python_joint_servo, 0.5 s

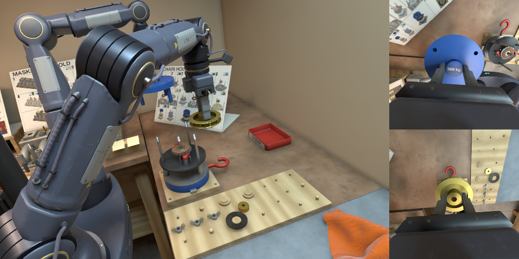R joints -27 47 26 63 -32 90 53, 472 74 242, 0 0 -100, 0 -100 0, 36. L joints -5 0 -10 87 -20 92 -5, 372 346 312, 0 0 -100, 0 -100 0, 43. Torso joints 458. Base. Camera 300 -563 525, 19 87 -45, 95 -28 -16
right.servo_j([-0.470, 0.820, 0.460, 1.091, -0.565, 1.578, 0.920])
right.gripper.move(0.036)
left.servo_j([-0.095, -0.003, -0.166, 1.512, -0.352, 1.604, -0.088])
left.gripper.move(0.043)
torso.move(0.458)
base.move(0.000, 0.000, 0.000)

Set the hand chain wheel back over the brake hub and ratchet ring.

right.servo_j([-0.505, 0.697, 0.515, 1.406, -0.523, 1.445, 1.118])
right.gripper.move(0.000)
left.servo_j([-0.096, -0.002, -0.166, 1.509, -0.352, 1.606, -0.088])
left.gripper.move(0.034)
